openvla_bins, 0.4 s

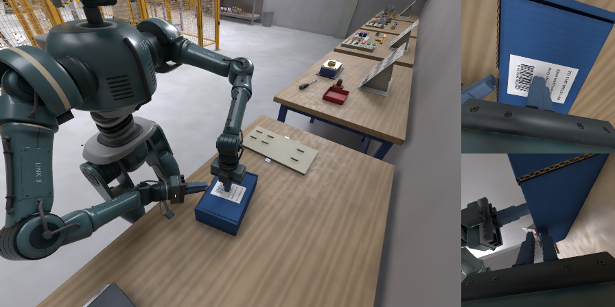R -101 124 781, 93 -6 37, -22 70 67, 14. L -11 127 770, -2 74 67, 92 28 -27, 0. Base. Camera 697, 5 -74 -67

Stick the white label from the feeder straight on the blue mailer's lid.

128 128 128 128 128 128 33 107 122 134 128 128 128 1 128 128 128
